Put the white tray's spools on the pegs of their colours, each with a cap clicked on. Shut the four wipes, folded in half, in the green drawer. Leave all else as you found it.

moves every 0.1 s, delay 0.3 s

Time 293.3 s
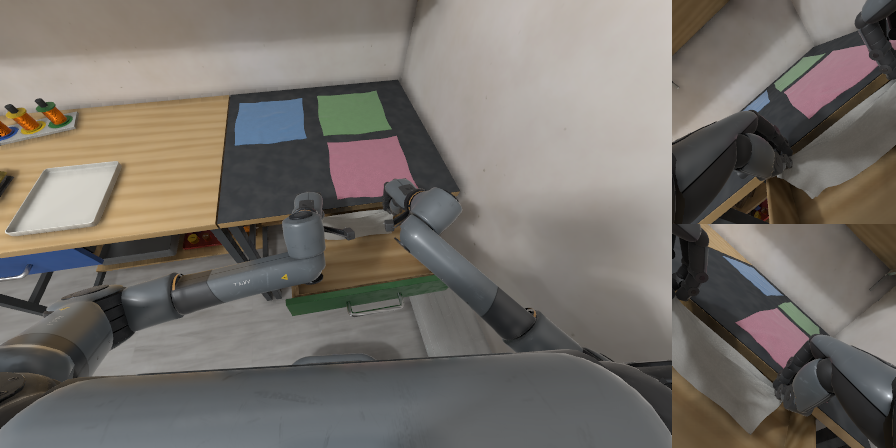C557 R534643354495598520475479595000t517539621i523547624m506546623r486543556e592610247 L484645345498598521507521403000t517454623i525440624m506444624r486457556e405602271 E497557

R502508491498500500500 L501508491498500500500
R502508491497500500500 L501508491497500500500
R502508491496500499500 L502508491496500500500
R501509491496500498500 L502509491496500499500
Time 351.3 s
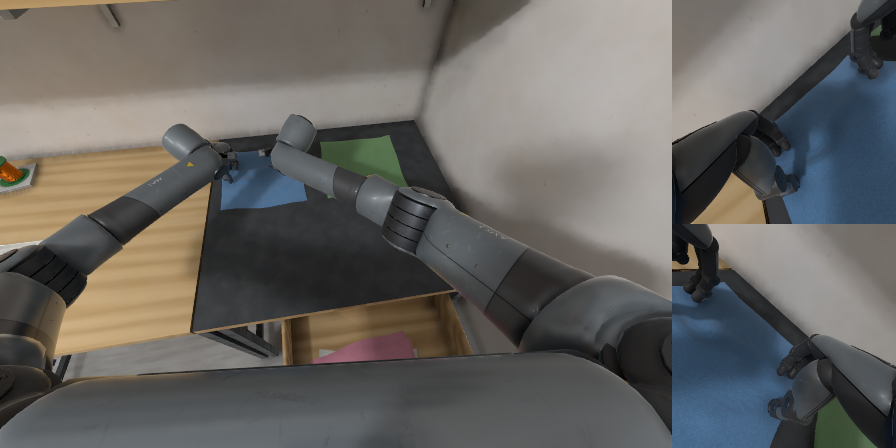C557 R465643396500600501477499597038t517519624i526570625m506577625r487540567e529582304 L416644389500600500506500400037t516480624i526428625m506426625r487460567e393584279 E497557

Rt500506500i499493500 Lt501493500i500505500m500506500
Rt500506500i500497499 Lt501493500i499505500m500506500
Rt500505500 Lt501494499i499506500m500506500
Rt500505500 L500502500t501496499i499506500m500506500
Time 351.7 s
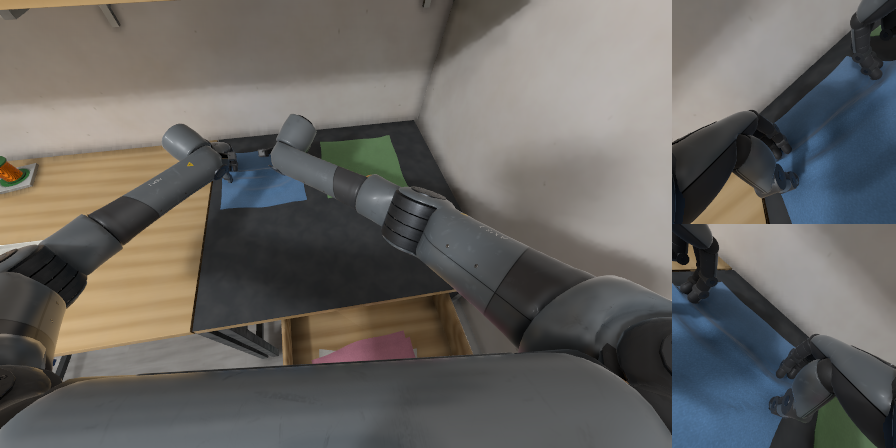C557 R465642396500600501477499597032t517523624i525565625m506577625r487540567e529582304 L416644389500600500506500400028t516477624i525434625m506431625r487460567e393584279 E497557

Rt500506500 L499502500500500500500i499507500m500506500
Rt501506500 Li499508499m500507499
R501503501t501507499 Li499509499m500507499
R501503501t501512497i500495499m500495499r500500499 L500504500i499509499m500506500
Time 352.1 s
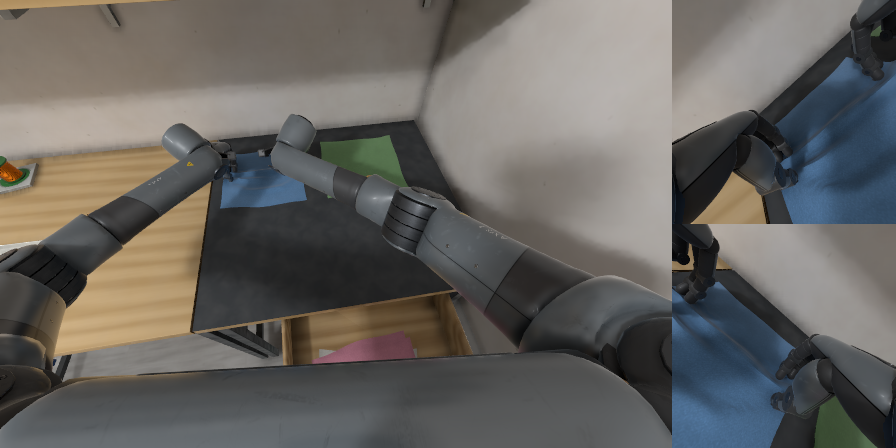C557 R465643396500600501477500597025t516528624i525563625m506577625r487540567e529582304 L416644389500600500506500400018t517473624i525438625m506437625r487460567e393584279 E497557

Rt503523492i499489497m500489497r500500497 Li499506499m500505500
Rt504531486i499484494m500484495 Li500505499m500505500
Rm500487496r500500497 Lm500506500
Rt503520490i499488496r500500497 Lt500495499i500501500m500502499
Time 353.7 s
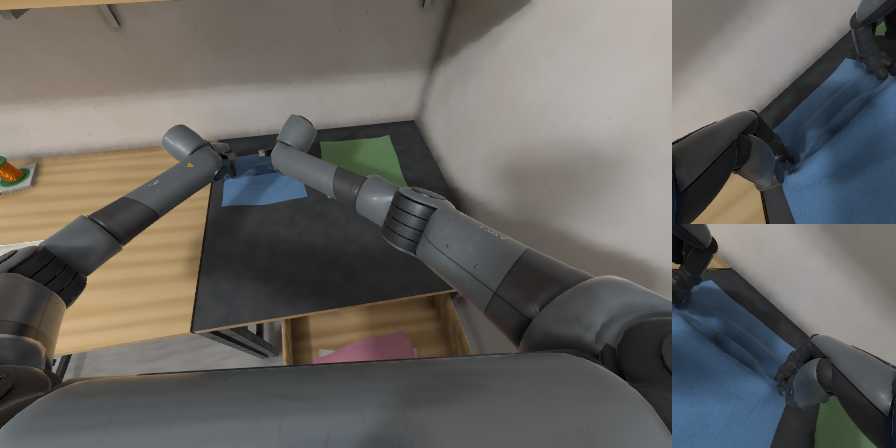C557 R466643396500600501477499597000t516546620i524557624m506561622r487542557e529582304 L416644389500600500506500400000t516461622i523453624m506457621r487460560e393584279 E497557

R500499501 L499497501t504475488m500510494r500499499
R500493501 L500492501
R500486500499500500500 L500486501i499516492r500498499
R501482500m500493498 L501482500t504474488
R501481499 L501481499m500509494
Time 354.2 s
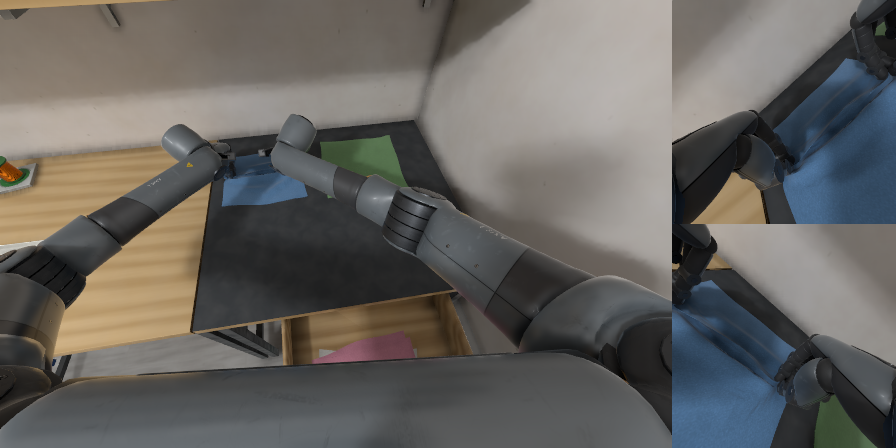C557 R466642396500600500477500597000t515546621i524557625m506561622r486543556e530582304 L416644389500600500506500400000t516460622i523453624m506457622r487459557e393584278 E497557

R500481499 L500481499
R500484500t505523488 L499484499
R500491500i498482493 L500491500i499512493m500505495
hold
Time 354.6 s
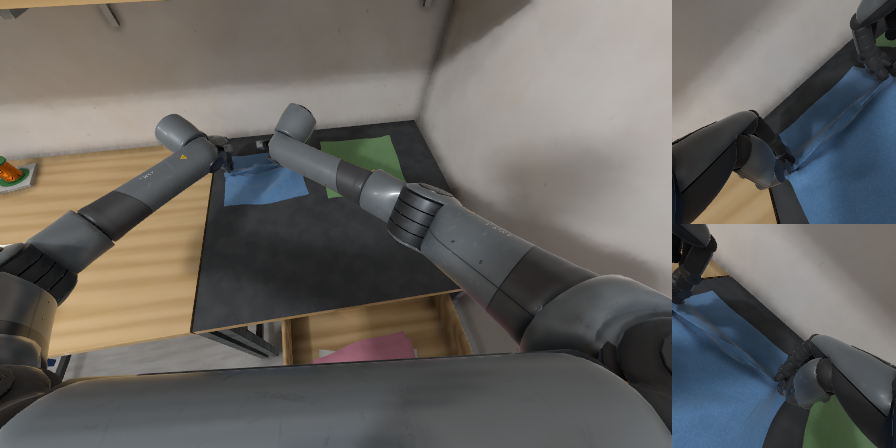C557 R466636396500600500477500597000t515547621i524557625m506560622r486543556e532581305 L416637389500600500506500400000t516460622i524452624m506458622r486457556e391581278 E497557

Rm500493497 Lt504475488
R500500500 Lt503480491i499512494m500505496r500500499
Ri499482492 Lt502488495i499508497m500502499r500499498
Lt501496498i500503499m500498501r500499498
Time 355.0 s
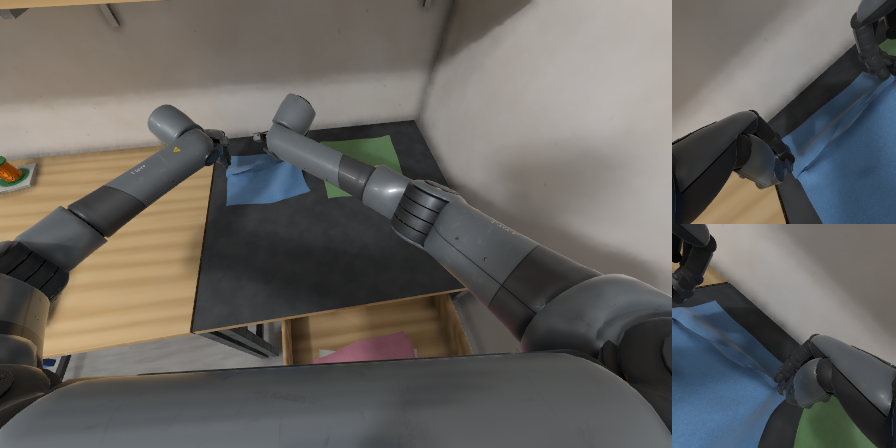C557 R466632395500600500477501597000t515546621i524556625m506560622r486543556e534581305 L416633389500600500506500400000t517459622i524451624m506456621r486457556e390580278 E497557

Lt500504500i500499500m500495502r500499498
Lt499504500m500495502r500501501
Lt499503500r500501504
Lm500498501r500502505
Lt501492498i500504499m500504499r500501505
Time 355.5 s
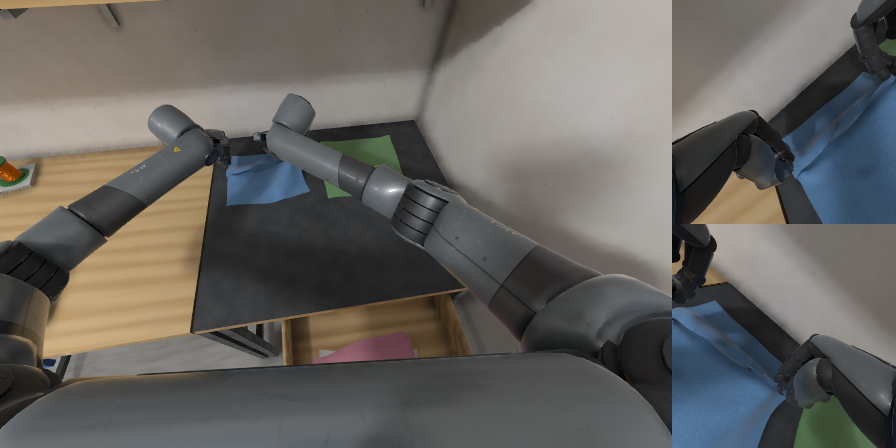C557 R466632395500600499477501597000t515546621i524556625m506560622r486543556e533580305 L416633389500600500506500400000t517460622i524449624m506452623r486456554e390580278 E497557

Lt500505502i500499501m500499501r500502508
Lt500502502r500501508
Lt500501502
Lt500497501r500500502
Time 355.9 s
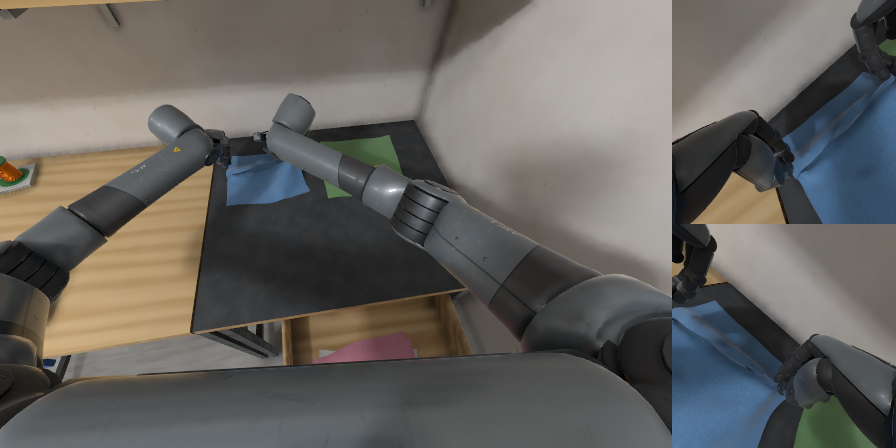C557 R466632395500600499477501597000t515546621i524556625m506560622r486543556e533580305 L416633389500600500506500400000t516461621i524449624m506451624r487458560e390580278 E497557

Lt500496500
Lt501495499i500502499m500501499
Lt502487496i499508497m500506497r500500498
Lt503477490i499513494m500511494r500500497
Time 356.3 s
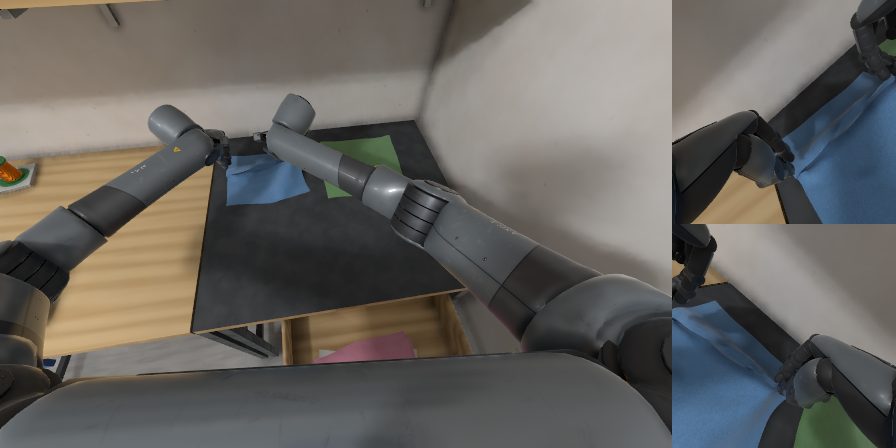C557 R466632395500600499477501597000t515546621i524556625m506560622r486543556e533580305 L416633389500600500506500400000t516462624i524448625m506449625r487459567e390580278 E497557

Lt503480492i499511495m500509495r500500497
Lt502490496i499506498m500504498r500500497
Lt501499499i500502499m500499500r500500497
Lt500501500i500501500m500499501r500500497
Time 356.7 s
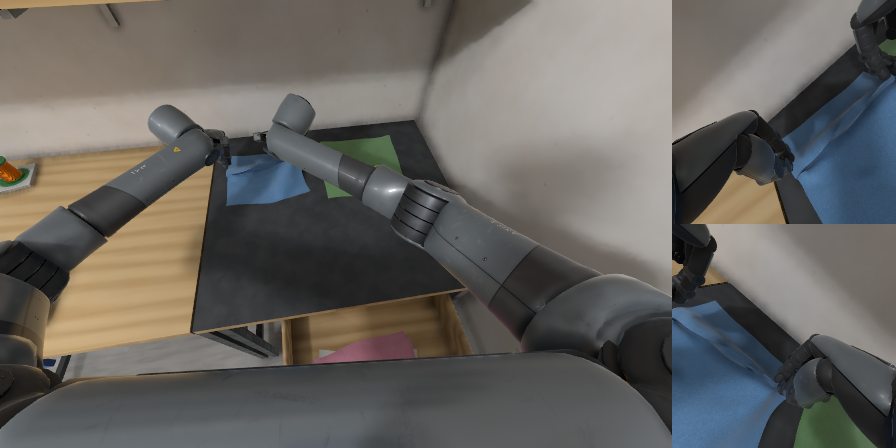C557 R466632395500600499477501597000t515546621i524556625m506560622r486543556e533580305 L416633389500600500506500400000t516458623i524449624m506451623r487459565e390580278 E497557

Lt500500499r500500497
Lr500499498
Lr500499500
Li500501499
hold
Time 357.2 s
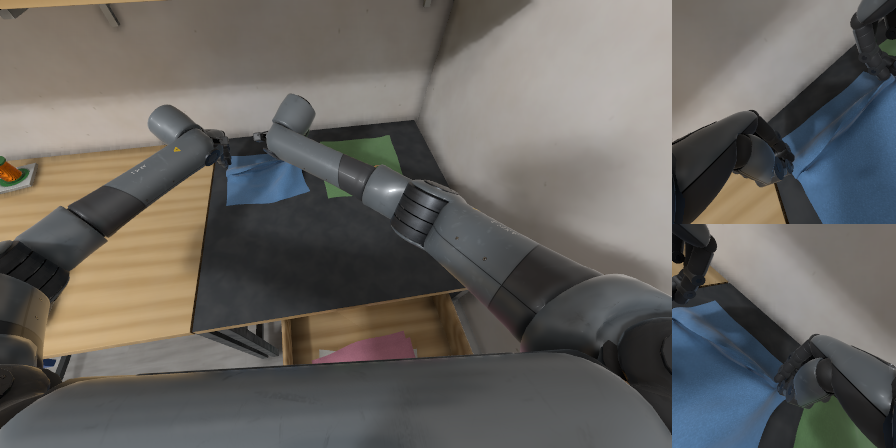C557 R466632395500600499477501597000t515546621i524556625m506560622r486543556e533580305 L416633389500600500506500400000t516460623i524448625m506450624r487459561e390580278 E497557

Lr500500501
hold
Li500502500
Lt501498500
Lt501497500
Li500502499
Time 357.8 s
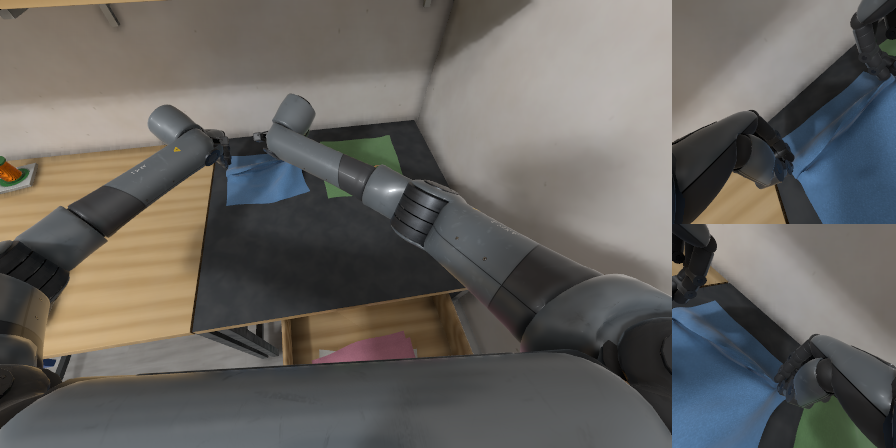C557 R466632395500600499477501597000t515546621i524556625m506560622r486543556e533580305 L416633389500600500506500400000t516460622i524448624m506450624r487459561e390580278 E497557

hold
hold
L503503502
L505506504t501498499i500501499r500501501
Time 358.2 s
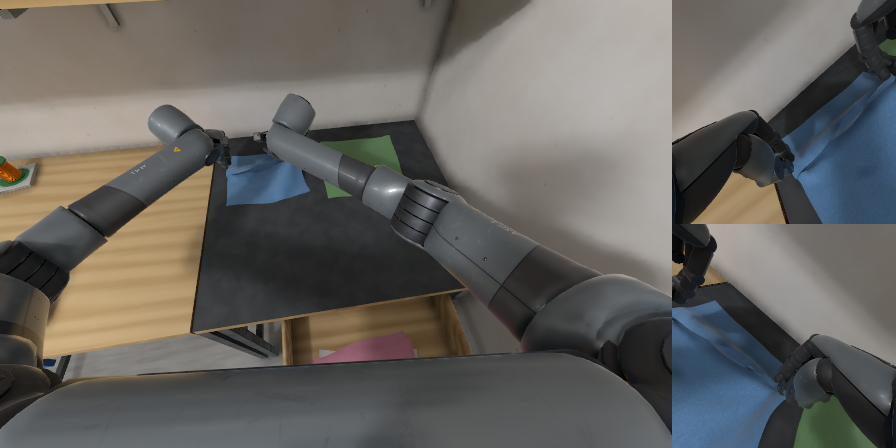C557 R466632395500600499477501597000t515546621i524556625m506560622r486543556e533580305 L416633389500600500506500400000t517460623i524449625m506450624r487459561e390580278 E497557

L507507505t500503500i500495500m500494500r500501503
L507506505t500512501i501488501m500486501r500501505
L504504503t500520501i502480500m500481501
Lt500522501i502478500m500481500r500500503
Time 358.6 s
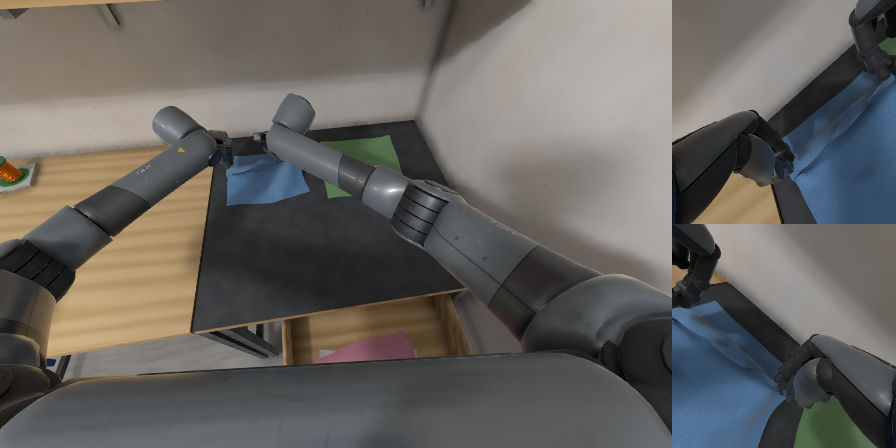C557 R466632395500600499477501597000t515546621i524556625m506560622r486543556e533580305 L417635390500600500506500400000t517460623i524448625m506450624r487459562e392580279 E497557

Lt500518500m500482500
Li501489500m500487500
Lm500492500
L500500500
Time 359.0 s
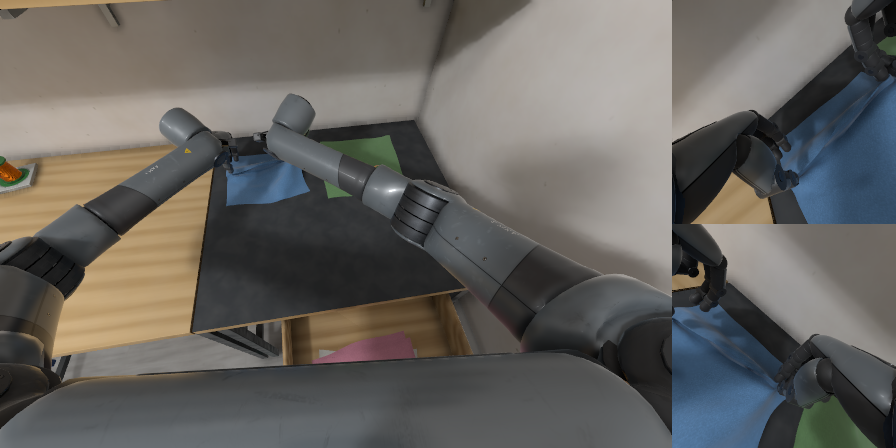C557 R466632395500600499477501597000t515546621i524556625m506560622r486543556e533580305 L419636391500600500506500400035t517480624i526427625m506429625r487460566e393581280 E497557

hold
L500502500
L500504500
L500506500
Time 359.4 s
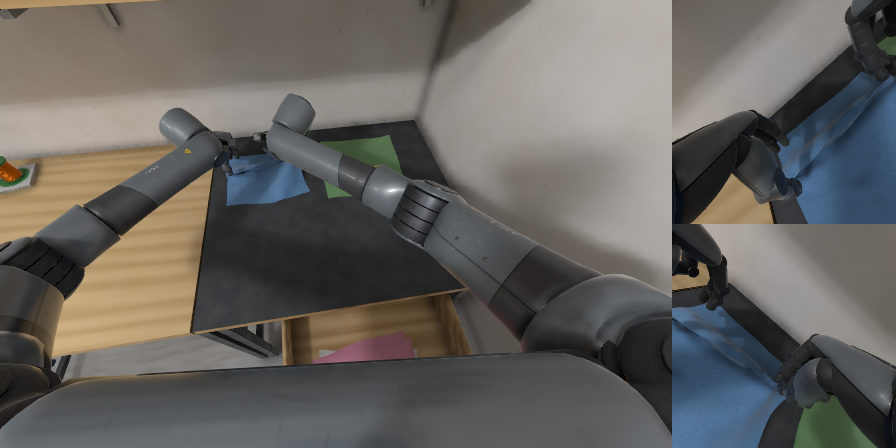C557 R466632395500600499477501597000t515546621i524556625m506560622r486543556e533580305 L419636391500600500506500400051t517487624i527419625m506419625r487460567e393581280 E497557

L500506500
L500506500
L500506500
L500506500
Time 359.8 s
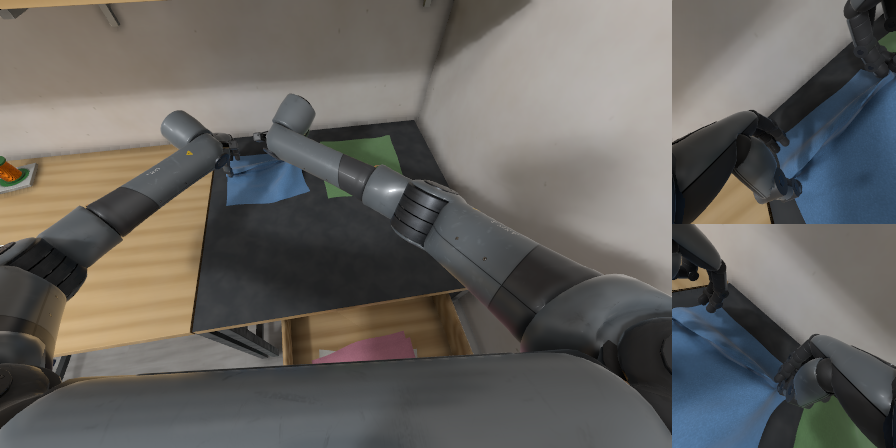C557 R466632395500600499477501597000t515546621i524556625m506560622r486543556e533580305 L419638391500600500506500400052t517487624i527419625m506419625r487460567e394582280 E497557

L500505500
L500505500
L500506500500501500500
L500506500
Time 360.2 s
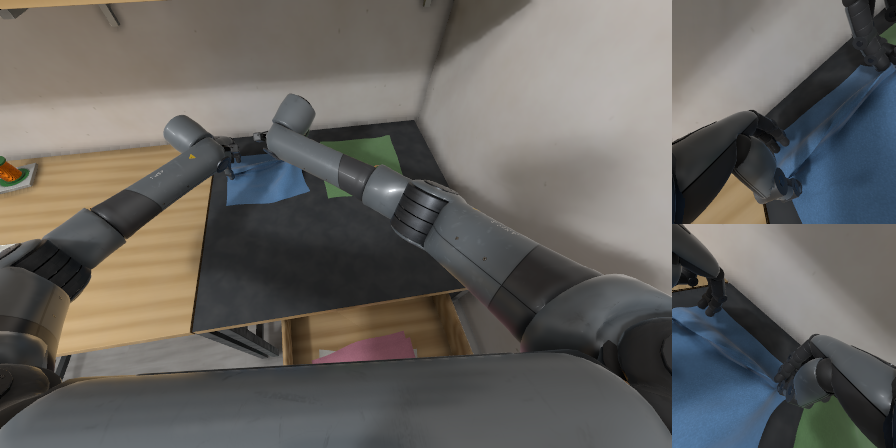C557 R466632395500600499477501597000t515546621i524556625m506560622r486543556e533580305 L419641391500600500506500400052t517487624i527419625m506419625r487460567e395583280 E497557

L500504500
L500503500
hold
hold
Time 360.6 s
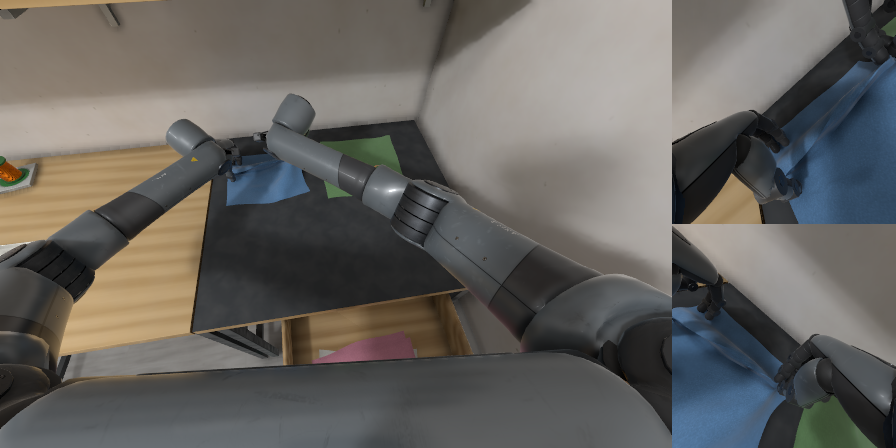C557 R466632395500600499477501597000t515546621i524556625m506560622r486543556e533580305 L419643391500600500505500400052t517487624i527419625m506419625r487460567e395584280 E497557

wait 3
L500500499
L500501500
L500502500
hold
hold
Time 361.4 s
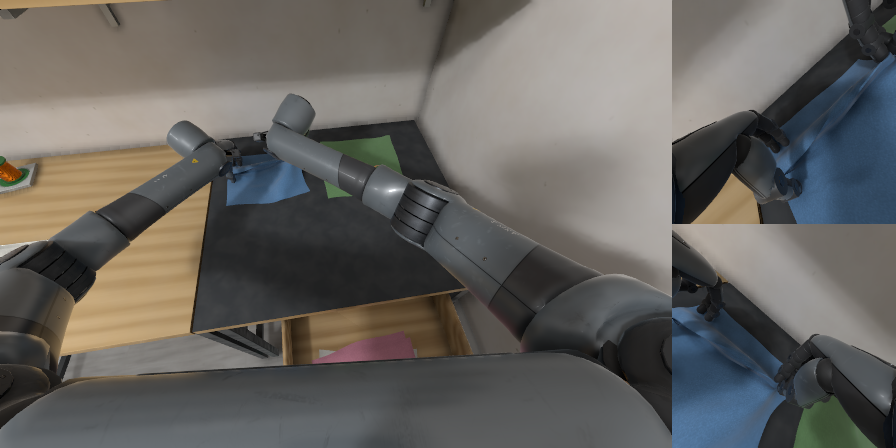C557 R466632395500600499477501597000t515546621i524556625m506560622r486543556e533580305 L419644391500600500505500400052t517487624i527419625m506419625r487460567e395584280 E497557

L500502500
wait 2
Lt500502500i500498500m500498500
Lt500505500i500495500m500495500
Lt500506500i501494500m500494500
Lt500506500m500494500
Lt500505499i500496499
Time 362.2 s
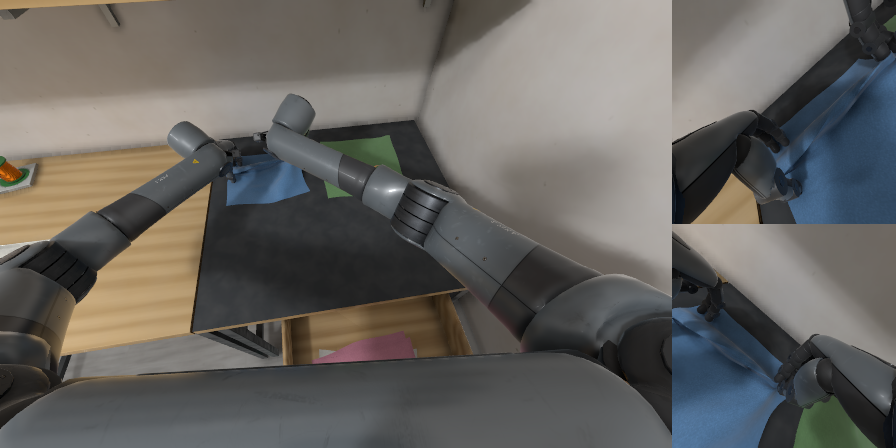C557 R466632396500600499477501597000t515546621i524556625m506560622r486543556e533581305 L418644391500600500505500400052t517488624i527419625m506419624r487460567e396584281 E497557

Li500497499
Lt501506499i501494499m500494500
Lt500504500i500496500m500493500
Lt500501501i500499501m500492501
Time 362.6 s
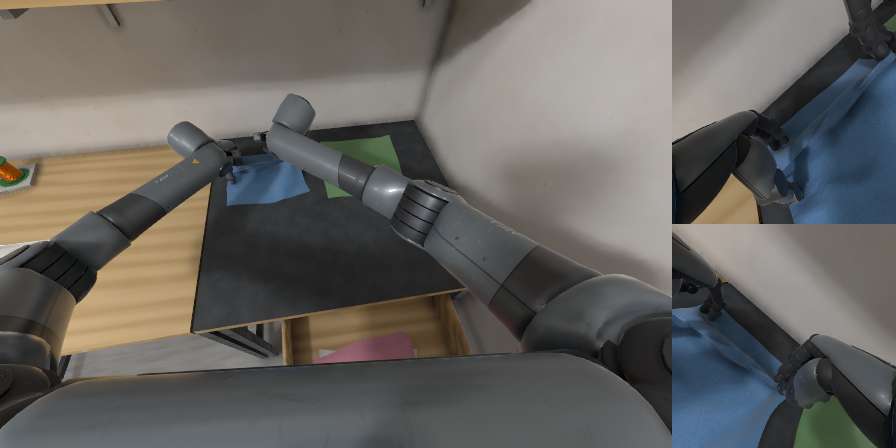C557 R466632396500600499477501597000t515546621i524556625m506560622r486543556e533580306 L418644391500600500505500400062t517493623i527414624m506414624r487460567e396584281 E497557

hold
Lt500501501i500499501m500492501
Lt500503500i500497500m500491500
Lm500491500
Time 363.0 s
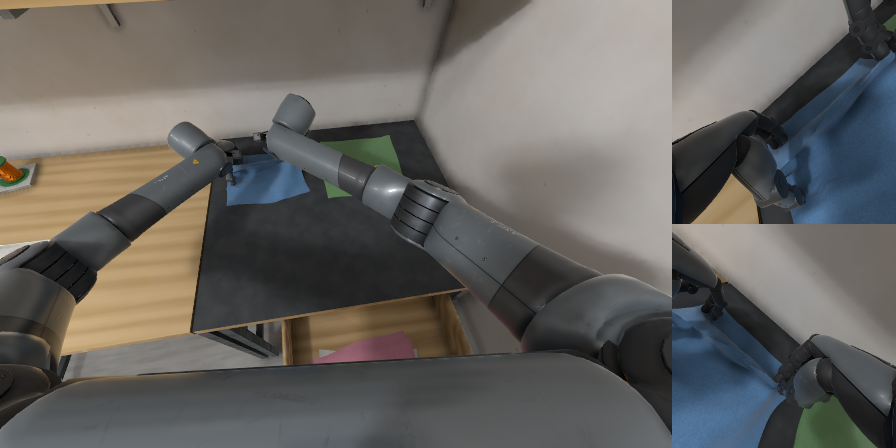C557 R466632396500600499477501597000t515546621i524556625m506560622r486543556e533581306 L418644391500600500505500400070t517497623i528410625m506411624r487460567e396584281 E497557

Lm500492500
Lt500504500i500496500m500491500
Lt500505500i500496500m500490500
Lt500504500
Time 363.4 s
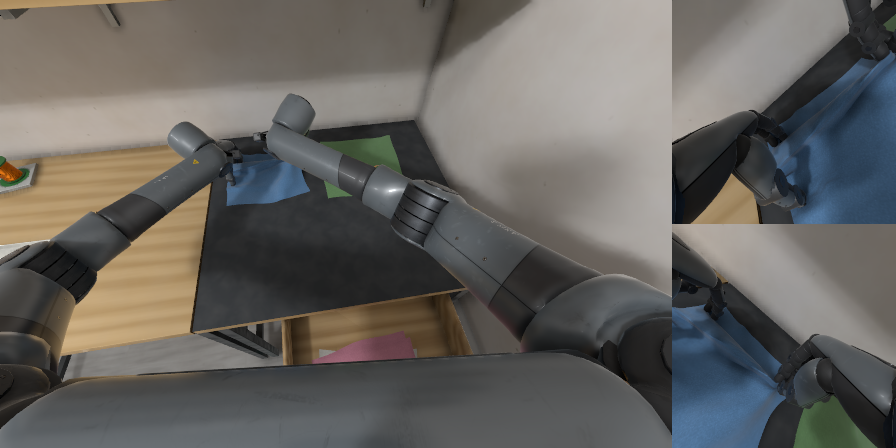C557 R466632396500600499477501597000t515546621i524556625m506560622r486543556e533580306 L418644391500600500505500400076t517499624i528407625m506405624r487460567e396584281 E497557

hold
Lt500504500i500496500m500493499
L500502500m500493499
Li500497500
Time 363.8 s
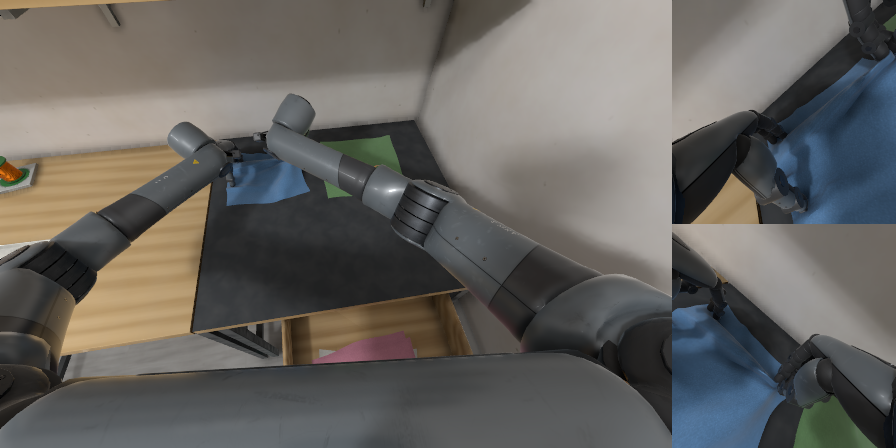C557 R466632396500600499477501597000t515546621i524556625m506560622r486543556e533581306 L419644391500600500505500400086t517504624i528404625m506399625r487460567e396584281 E497557

Lt500502500m500497500
Li500499500m500499500
Lt501502499m500501500
Lt501497501i500502501m500502501
Lt500491502i500505501m500506501r500500497
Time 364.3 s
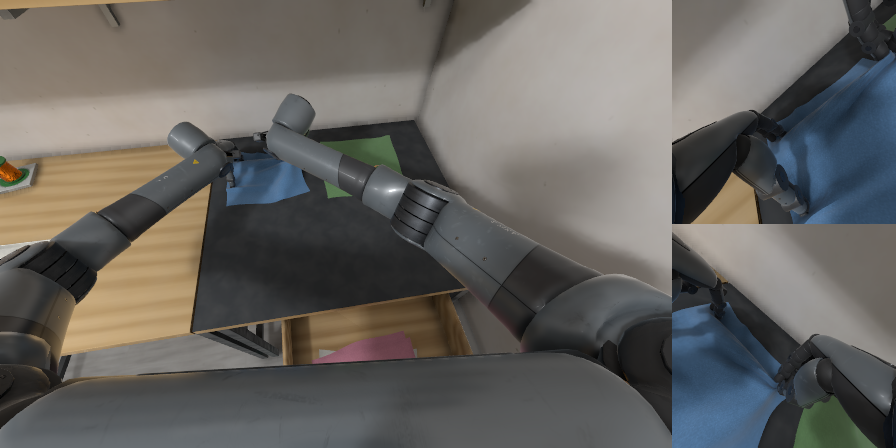C557 R466632395500600499477501597000t515546621i524556625m506560622r486543556e533580305 L418644391500600500505500400093t516506624i528400625m506393624r487460567e396584280 E497557

Lt500488502i500507501m500508501
Lt500490502i500505501r500500497
Lt500494501r500500497
L500502500t500497500m500502500r500500497
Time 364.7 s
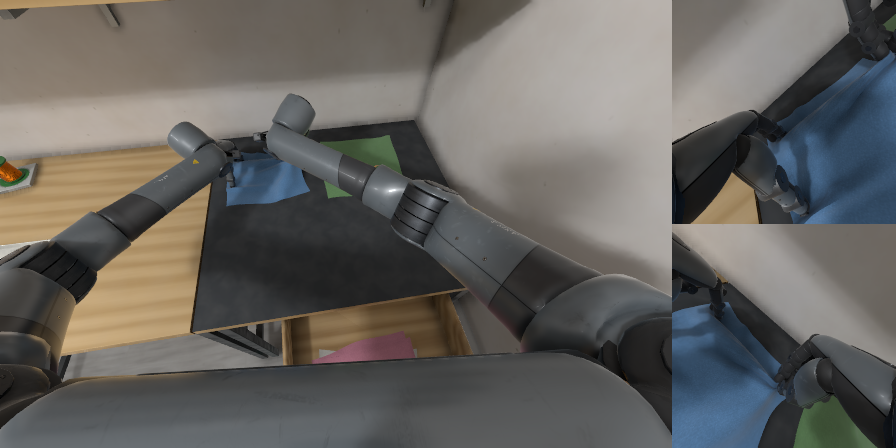C557 R466632396500600499477501597000t515546621i524556625m506560622r486543556e533580305 L419644391500600500505500400091t517505624i528400625m506394624r487460566e396584281 E497557

Li500501499r500500497
L500498500t501500500i500500499m500499500r500500497
L500494499r500499498
L500489499500499500500t500502499r500499500
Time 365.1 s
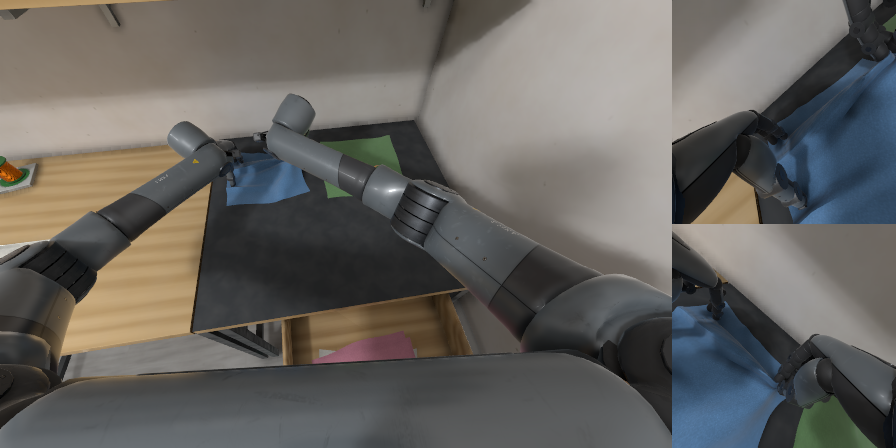C557 R466632396500600499477501597000t515546621i524556625m506560622r486543556e533581306 L419644391500600500505500400081t516500625i528404626m506400625r487460562e396584281 E497557

L500486498t500508499i501495500r500501506
L501488499
L501494499r500500506
Lr500500503
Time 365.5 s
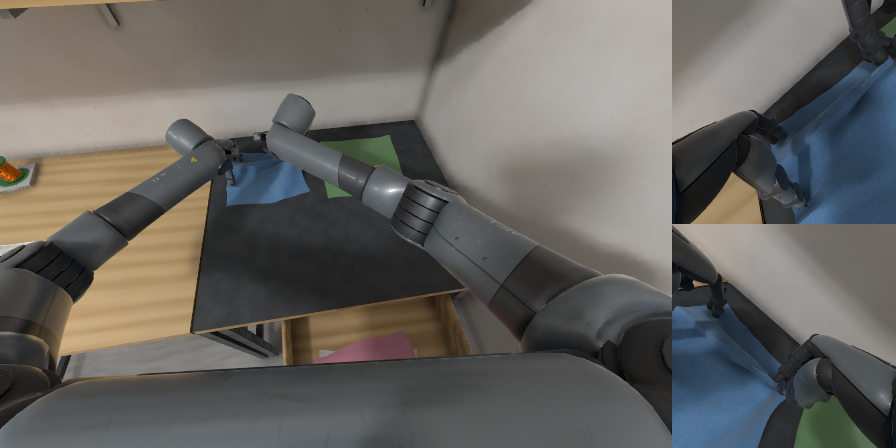C557 R466632395500600499477501597000t515546621i524556625m506560622r486543556e534580305 L419642391500600500505500400082t517500625i528404625m506399625r487459559e395584280 E497557

hold
Lt500496500i500502499m500503500
Lt500490500i499507499m500509500
Lt500487500i499510499m500512500
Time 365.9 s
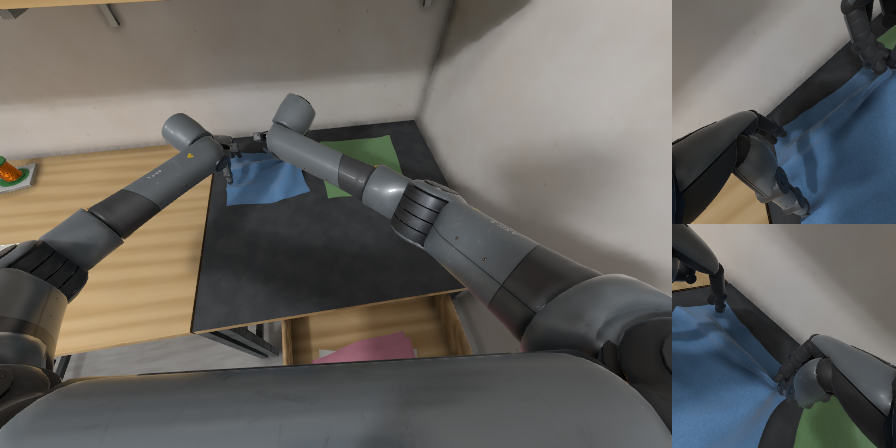C557 R466632395500600499477501597000t515546621i524556625m506560622r486543556e533580305 L419639390500600500506500400091t517507623i528399625m506399625r487460567e394583280 E497557

Lt500488500i499511500m500512500
Lt500488500i499513500m500512500
Lt500494500i499506500m500505500
Lt500495500i500505500m500505500
